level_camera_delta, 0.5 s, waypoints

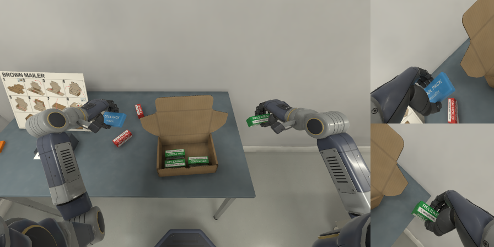R 303 476 424, -8 95 30, -24 -31 92, 28, tips 15 25 124, 21 67 125, 4 68 125, -12 68 122, -27 65 109. L -298 476 428, 8 95 30, -25 31 -92, 53, tips 15 -13 124, 21 -81 125, 3 -81 125, -12 -81 121, -27 -78 109. Base. Head 0 50. Camera 690, 0 77 64, 100 0 0

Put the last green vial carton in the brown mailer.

R500501502500500500485t500517496i500491498m500495499r500498499l500500500 L500501502500500500485t501482497i499510499m500504499r500503500l500500500 B469492500
